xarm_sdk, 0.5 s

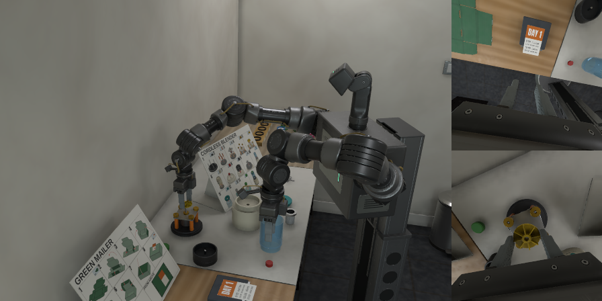R 654 -222 132, 0 0 -100, -52 -85 0, 53. L 441 311 322, 0 0 -100, -44 -90 0, 34. Base. Camera 748 1369 1092, -15 -90 -42, -99 16 0
right.set_servo_cartesian([654.1, -221.9, 131.9, 179.9, 0.2, -31.4])
right.set_gripper_position(409)
left.set_servo_cartesian([440.9, 310.8, 322.3, -179.8, 0.1, -26.2])
left.set_gripper_position(267)
base.move(0.0, 0.0, 0.0)

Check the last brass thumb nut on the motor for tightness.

right.set_servo_cartesian([654.3, -221.8, 123.3, 179.9, 0.2, -31.4])
right.set_gripper_position(371)
left.set_servo_cartesian([440.8, 310.7, 322.3, -179.8, 0.1, -26.2])
